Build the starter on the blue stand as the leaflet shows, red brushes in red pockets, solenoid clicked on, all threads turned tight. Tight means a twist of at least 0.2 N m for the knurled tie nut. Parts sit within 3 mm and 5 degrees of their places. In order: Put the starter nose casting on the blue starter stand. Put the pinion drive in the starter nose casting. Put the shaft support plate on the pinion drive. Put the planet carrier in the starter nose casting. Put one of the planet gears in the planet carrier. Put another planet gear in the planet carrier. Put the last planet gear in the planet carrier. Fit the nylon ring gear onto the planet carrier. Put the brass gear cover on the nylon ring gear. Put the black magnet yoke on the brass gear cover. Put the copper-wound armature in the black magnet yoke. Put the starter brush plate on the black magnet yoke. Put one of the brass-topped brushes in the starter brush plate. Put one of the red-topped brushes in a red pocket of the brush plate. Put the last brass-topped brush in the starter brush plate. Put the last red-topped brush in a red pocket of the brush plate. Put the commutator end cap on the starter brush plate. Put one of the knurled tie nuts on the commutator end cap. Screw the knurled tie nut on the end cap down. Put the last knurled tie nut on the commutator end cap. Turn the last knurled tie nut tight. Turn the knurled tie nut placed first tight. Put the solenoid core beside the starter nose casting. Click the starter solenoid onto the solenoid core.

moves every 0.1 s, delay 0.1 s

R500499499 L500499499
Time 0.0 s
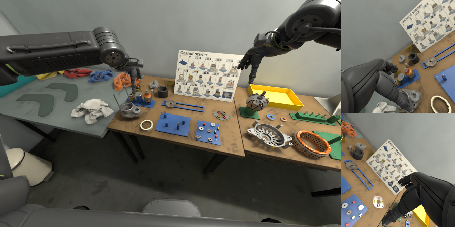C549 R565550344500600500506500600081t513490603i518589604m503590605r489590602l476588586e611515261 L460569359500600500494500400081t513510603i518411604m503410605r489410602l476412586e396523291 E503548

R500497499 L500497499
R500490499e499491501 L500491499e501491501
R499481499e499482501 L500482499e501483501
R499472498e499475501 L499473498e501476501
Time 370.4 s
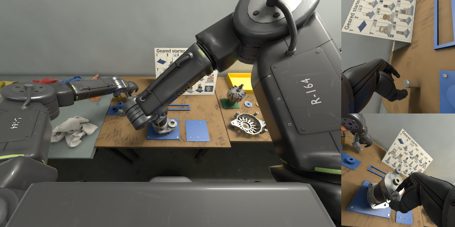C556 R483602314501600500533500594015t513520604i513558605m506538553r491536547l482535543e536516304 L435637385471593524437500422021t513484604i513437606m505463563r492466556l482467550e402559300 E500556

Rt500498500i500502500
Ri500502500m500499503r500500501l500499502
Rm500499506r500499503l500499503
Rt499499500i499501500m500498506r500498506l501498505
R501499498500494500500m499499506l500499503e507504503
R501499499500475500500r500500503l500500503e518498502
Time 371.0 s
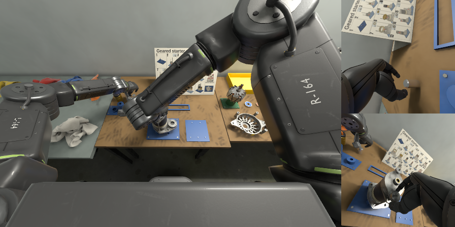C556 R483602314501600500533500595018t513518604i513560605m506537558r491534550l482534546e536516304 L435637385471593524438500422021t513484604i513437606m505463563r492466556l482467550e402559300 E500556

R501500499500457500500i500501500m500500503r500500502l500500501e528489499
R501499499500445501500l500500501e544496502
R501499498500441501500r500500502l500500501e556508505
R501499498500440501500r500500502
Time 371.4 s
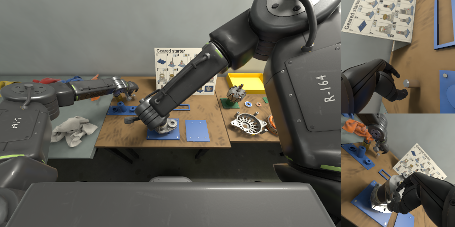C556 R483602314501600500491500600018t512518604i513561605m505536562r491534554l482533548e545514305 L435637385471593524437500422021t513484604i513437606m505463563r492466556l482467550e403559300 E500556

R502500498500439500500l501500501
R501499498500439500500e531489491
R501500498500439501500e507472485
R500500497499440501500
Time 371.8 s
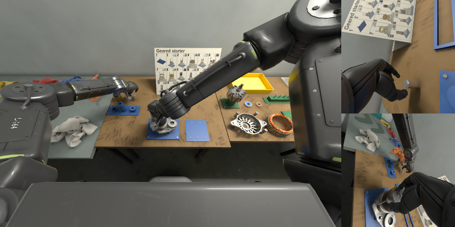C556 R482602314502600500426501567019t512518604i513561605m506536562r491534555l482533549e561515304 L435637385471593524437500422021t513484604i513437606m505463563r492466556l482467550e402559299 E500556

R499498500500441502500l500499501e438448471
R499496502500444503500e444468480
R502497500500446501500e466494495
R505499498499445499500e487516510
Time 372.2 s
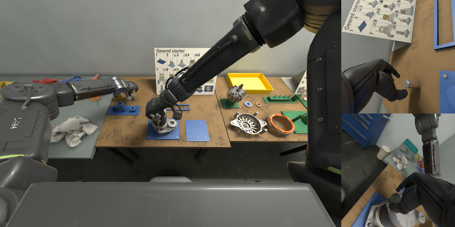C556 R481602314499600501400499501020t513516605i513561605m506536562r491534556l482533550e547500296 L435637385471593524438500422021t513484604i513437606m505463563r492466556l482467550e402559300 E500556

R505500499500445498500t499503500e497527518
R505501501500459498500e500525516
Re500515510
R502500499500493499500
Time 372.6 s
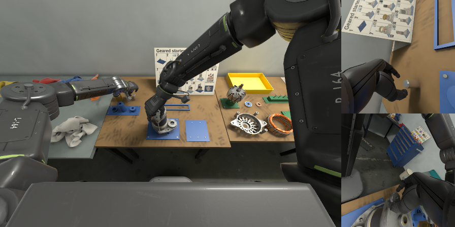C557 R482601313499600500419499442019t513517605i513561605m506536562r491534556l482532550e544506300 L435637385471593524437500422021t513484604i513437606m505463563r492466556l482467550e402559299 E500556

hold
Rt500499500
Rt500503500i500498500
Rt500505500i500495500
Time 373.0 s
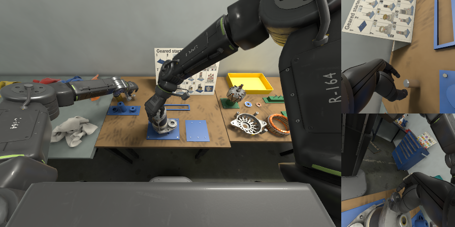C556 R483602314500600500423500437018t513518605i513561605m506536562r491534556l482532550e545508301 L435637385471593524438501422021t513484604i513437606m505463563r492466556l482467550e402559300 E500556

Re503505503
Rt500501500i500495500
Rt500504499i500498500
Rt501508498i501494499m500501499r500500498l500501499
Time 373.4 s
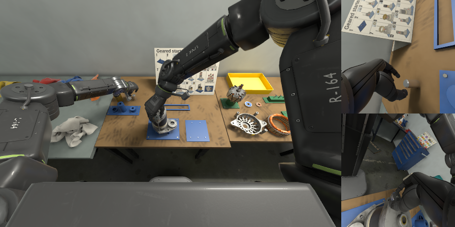C556 R482602314500600500423500437014t513520605i513557605m506536562r491534556l482532550e545508301 L435637385471593524437500422021t513484604i513437606m505463563r492466556l482467550e402559299 E500556

R501500499500502500500i501496498m500500497l501500498
R500500499500519500500t501509498i501494498r500500497
R500499499500538500500m500500497l501500498
R500499499500553500500t500509498m500500497r500500498l500500498
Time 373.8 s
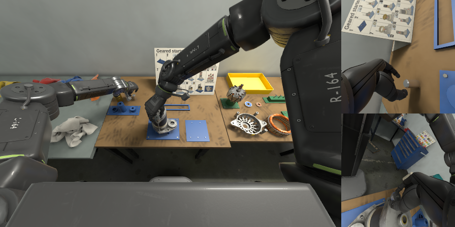C557 R482602314500600500419500442012t513521605i513556605m506536560r492534554l482533549e546508301 L435637385471593524438500422021t513484604i513437606m505463563r492466556l482467550e402559299 E500556

R501499499501558500500t501511498i500494499r500500498l500500498
R501499499501560500500t502512497i501492498m500500497r500500498l500500498
R500499500500560500500t503513497i501491498r500500498
R500499500500560501500t503514496i501489497m500500497r500500498l501501498e507505503
